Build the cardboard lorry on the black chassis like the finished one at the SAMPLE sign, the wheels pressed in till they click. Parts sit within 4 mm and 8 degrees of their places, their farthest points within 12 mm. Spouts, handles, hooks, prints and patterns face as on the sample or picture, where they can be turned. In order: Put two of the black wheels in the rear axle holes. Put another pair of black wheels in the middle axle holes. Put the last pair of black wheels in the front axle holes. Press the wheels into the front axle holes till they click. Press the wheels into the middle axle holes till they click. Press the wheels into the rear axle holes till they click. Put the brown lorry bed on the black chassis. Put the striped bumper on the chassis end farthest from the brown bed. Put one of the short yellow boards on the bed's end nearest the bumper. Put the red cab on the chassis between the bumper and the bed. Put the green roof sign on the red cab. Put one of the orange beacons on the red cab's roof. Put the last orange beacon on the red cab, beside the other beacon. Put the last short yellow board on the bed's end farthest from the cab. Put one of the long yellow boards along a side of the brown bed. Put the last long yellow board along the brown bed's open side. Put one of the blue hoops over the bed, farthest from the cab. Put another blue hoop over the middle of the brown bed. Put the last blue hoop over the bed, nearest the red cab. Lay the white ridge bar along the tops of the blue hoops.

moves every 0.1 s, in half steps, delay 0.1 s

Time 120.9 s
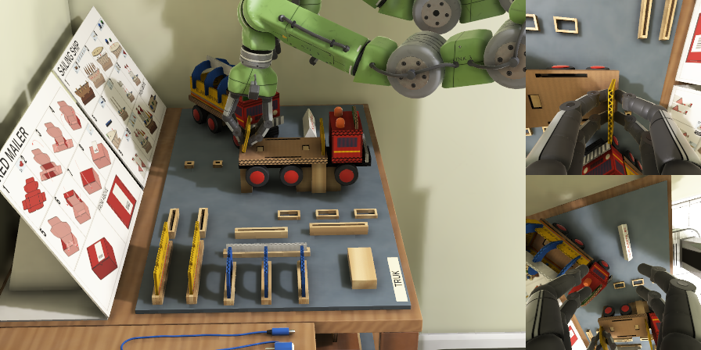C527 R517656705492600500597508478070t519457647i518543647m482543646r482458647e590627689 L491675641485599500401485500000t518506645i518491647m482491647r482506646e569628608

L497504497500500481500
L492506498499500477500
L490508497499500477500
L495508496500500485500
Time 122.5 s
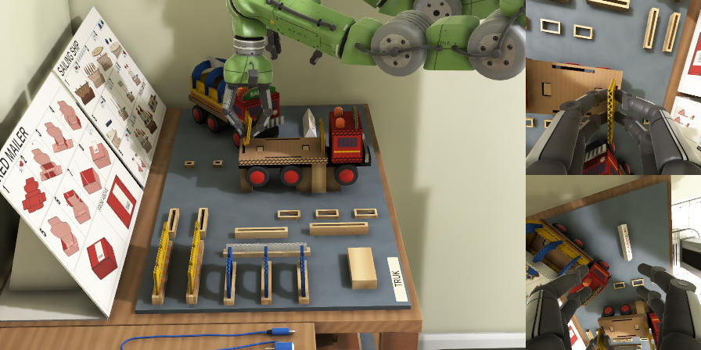C527 R517656705492600500597508478070t519457647i518543647m482543646r482458647e590627689 L491671642493599487401492490000t518506645i518491647m482491647r482507646e563620613

hold
hold
hold
hold
L501502496504504501500
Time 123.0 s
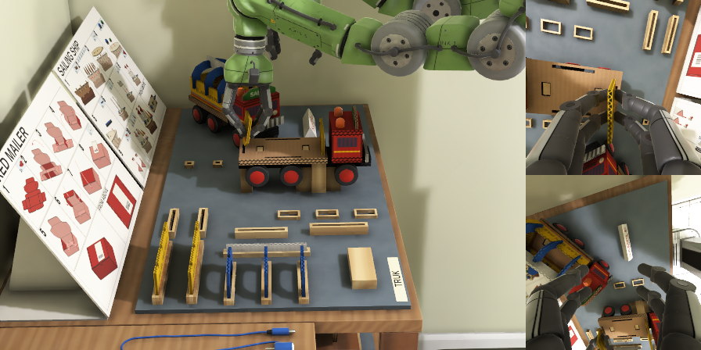C527 R517656705492600500597508478070t519457647i518543647m482543646r482458647e590627689 L491671642493599487401491489000t518506645i518491647m482491647r482507646e563620614

L500506494510508503500
L500510492514512502500
L500510492518514503500
L500508492515514505500
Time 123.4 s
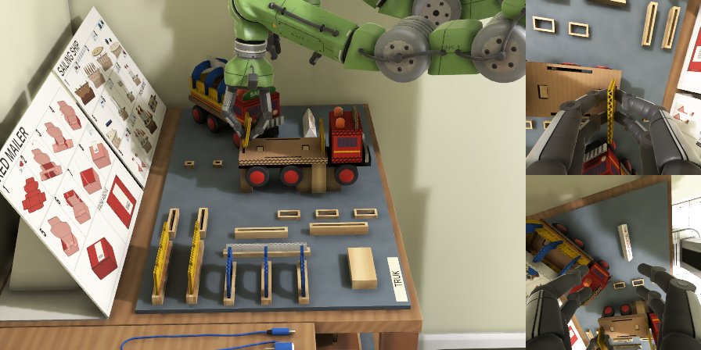C527 R517656705492600500597508478070t519457647i518543647m482543646r482458647e590627689 L491673642491599495401490495000t518506645i518491647m482491647r482507646e565624610

L500506492511510504500
L502504494
L503504499502502501500
hold
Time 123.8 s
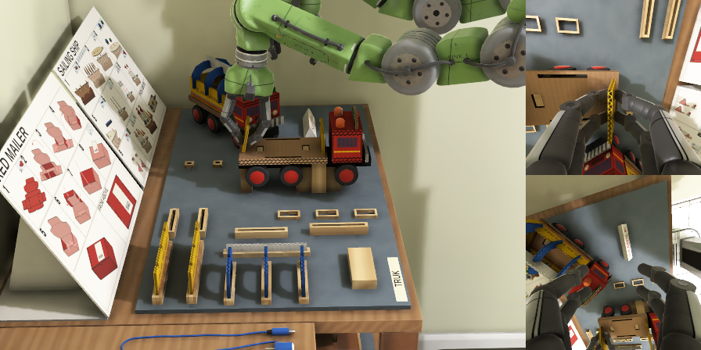C527 R517656705492600500597508478070t519457647i518543647m482543646r482458647e590627689 L490674641489599502401489500000t518506645i518491647m482491647r482507646e566627607

L506502500
L507504498
L507504498
L503504499501500490500
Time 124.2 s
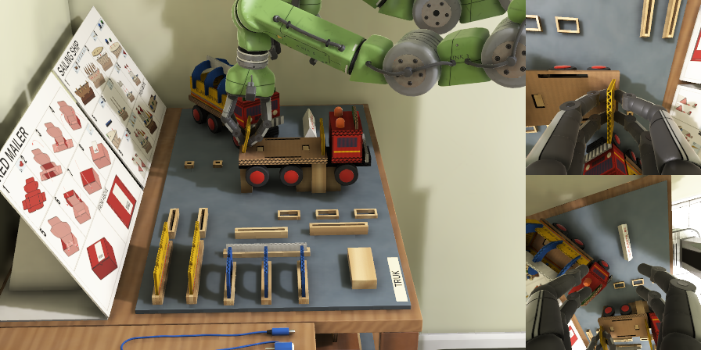C527 R517656705492600500597508478070t519457647i518543647m482543646r482458647e590627689 L491675641488599502401488501000t518506645i518491647m482491647r482506646e567627607

L498504499500500481500
L492506500499500477500t500487494m500525486
L490506497501500477500
L495502496500500485500
